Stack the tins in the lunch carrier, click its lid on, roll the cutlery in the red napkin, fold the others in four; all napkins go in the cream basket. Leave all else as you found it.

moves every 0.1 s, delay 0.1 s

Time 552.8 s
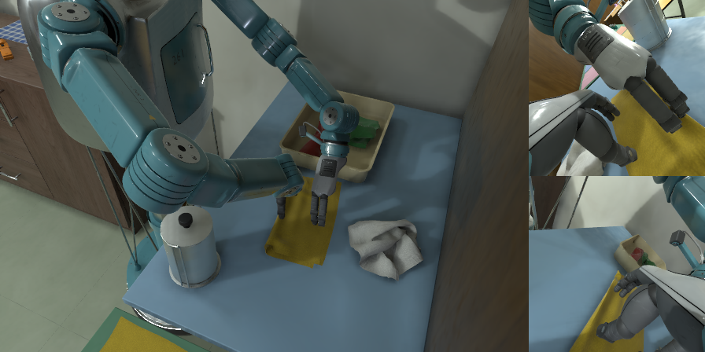C544 R511687418501600502530498595065t515507624i521587625m504587625e464599353 L531687413503600497527502596065t515493624i521413626m504413625e503620495

R501509500 L501509499e497497492
R501508500 L500508500500501500500e497497493
R501506499 L500506500e498497494
R501504500 L501503499e499498496
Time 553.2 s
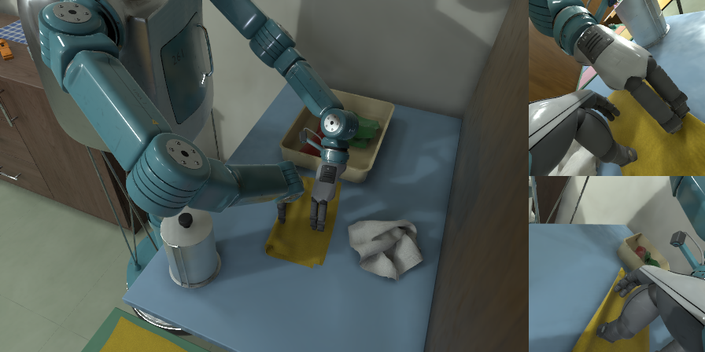C544 R511690418500600502530498595065t515507624i521587625m504587625e464601355 L531691413503600497528502596065t515493624i521413626m504413625e502619492

L500501499e500499498
hold
hold
hold
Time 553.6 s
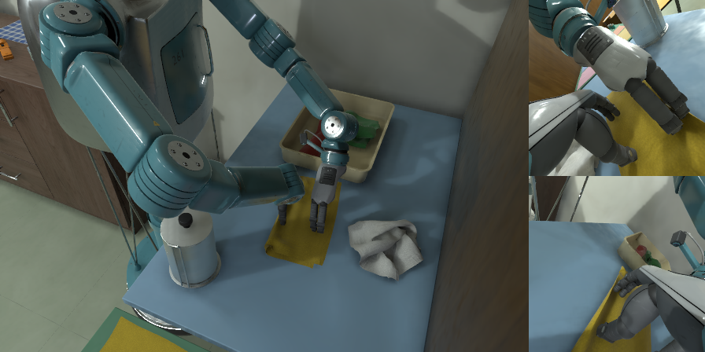C544 R512691418500600502530498595065t515507624i521587625m504587625e464602355 L531691413503600497528502596065t515493624i521413626m504413625e502619491

R500501500 L500501500
R500502500 L500503500
R500504500 L500504500
R500504500 L500505500
R500504500 L500505500
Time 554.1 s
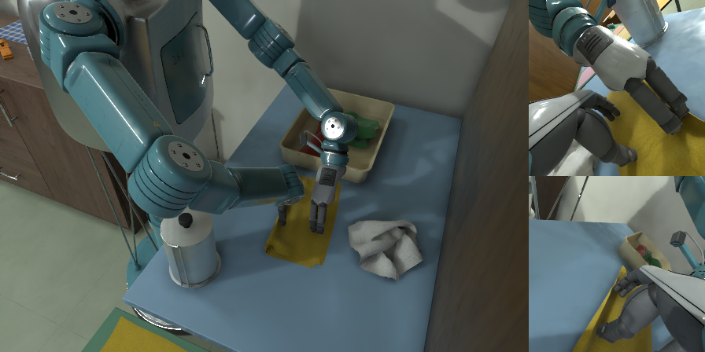C544 R512692418500600502530498595065t515507624i521587625m504587625e464603355 L531692413503600497528502596065t515493624i521413626m504413625e502619490

R499504500 L500505501
R499504499t500504500i500498500m500499500 L500505501t500498500i500499500
Rt501509500i500494500m500497500 Lt501490500i500504500m500503500
Rt501514500i500491500m500496500 Lt501481499i500510499m500506499
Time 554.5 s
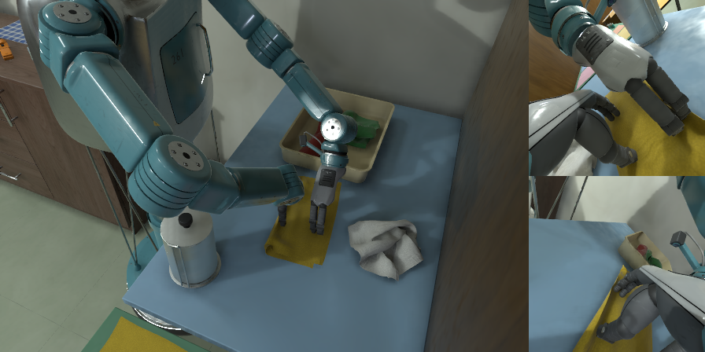C544 R512693419501600501530499595066t515506624i521587625m504587625e464603356 L531693413504600497528502596066t515494624i521413626m504413625e501618489

Rt501515500i500491500m500495500 L500504501t502476498i500513499m500508499
Rt501517498i499490499m500494499 Lt502474496i500516498m500510499
Rt501511499i500494500m500494500 Lt501485498i500510499m500509500
Rt500506500i500497500m500497500 Lt500495499i500505500m500505500
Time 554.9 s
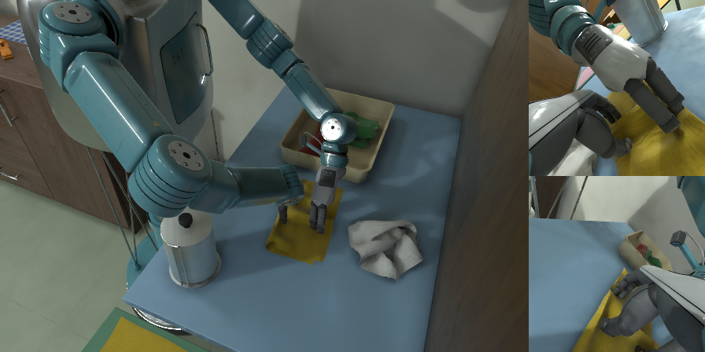C544 R512693418500600501530499595042t515521623i521575625m504580625e464603355 L531693412503600497528502596030t516470622i521427624m504423624e501618489

Rt500497501i500502501m500500501 Lt499508502i500497501m500499501
R499503500t500491501i500506500m500502500 Lt499517503i500491501m500494501
Rt500489501i500507500m500503500 L501503502t499519502i500490501m500493501
Rt500488501i500507500 Lt500518502i500490501m500494501
